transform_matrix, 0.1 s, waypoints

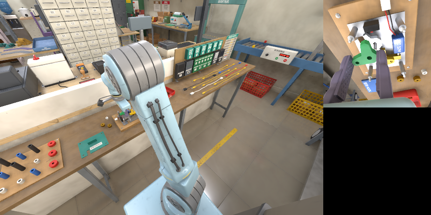R 517 23 85, 0 -1 -100, 100 2 0, 35. Base. Camera 7 135 541, 60 -44 -67, -59 -81 0
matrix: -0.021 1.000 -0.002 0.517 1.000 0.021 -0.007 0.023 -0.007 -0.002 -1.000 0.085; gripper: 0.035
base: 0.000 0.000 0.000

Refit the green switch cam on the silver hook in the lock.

matrix: -0.019 1.000 -0.001 0.522 1.000 0.019 -0.005 0.013 -0.005 -0.001 -1.000 0.073; gripper: 0.000
